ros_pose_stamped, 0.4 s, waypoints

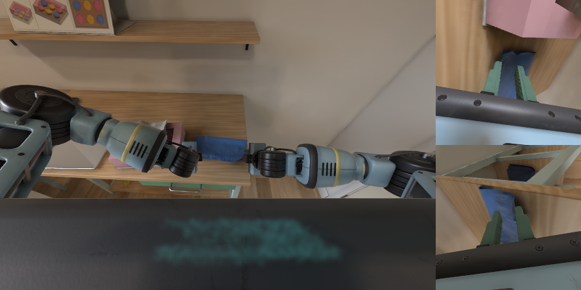R 437 -127 56, 64 14 -76, -76 1 -64, 24. L 446 105 54, 65 4 -76, 76 2 65, 24. Base. Head 0 52. Camera 90 0 573, 62 0 -79, 0 -100 0
right_pose: {position: {x: 0.4369, y: -0.1270, z: 0.0558}, orientation: {x: -0.675, y: 0.649, z: -0.193, w: 0.292}}
right_gripper: {position: 0.0237}
left_pose: {position: {x: 0.4458, y: 0.1049, z: 0.0543}, orientation: {x: 0.652, y: 0.673, z: 0.257, w: 0.236}}
left_gripper: {position: 0.0237}
base: {forward: 0.0000, left: 0.0000, turn_left: 0.000}
head: {pan: 0.000, tilt: 0.908}

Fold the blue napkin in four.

right_pose: {position: {x: 0.4293, y: -0.1234, z: 0.0857}, orientation: {x: -0.604, y: 0.744, z: -0.118, w: 0.261}}
left_pose: {position: {x: 0.4604, y: 0.1030, z: 0.0888}, orientation: {x: 0.748, y: 0.614, z: 0.194, w: 0.158}}
base: {forward: 0.0000, left: 0.0001, turn_left: 0.000}
head: {pan: -0.001, tilt: 0.908}
